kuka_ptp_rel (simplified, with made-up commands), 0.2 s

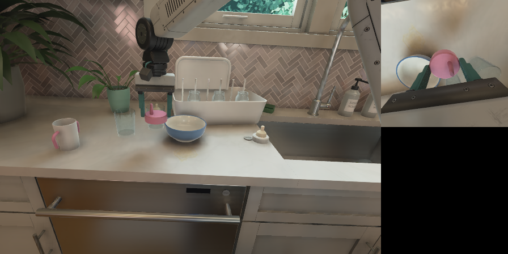R joints -36 23 93 0 64 36, 739 330 112, 0 1 -100, 1 100 1, 70. Camera 159 299 328, 90 -13 -41, -12 -99 5

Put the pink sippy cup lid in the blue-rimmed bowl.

PTP_REL {A1 3.91, A2 -1.00, A3 1.40, A4 0.05, A5 -0.41, A6 -3.93}
GRIP(68.0)
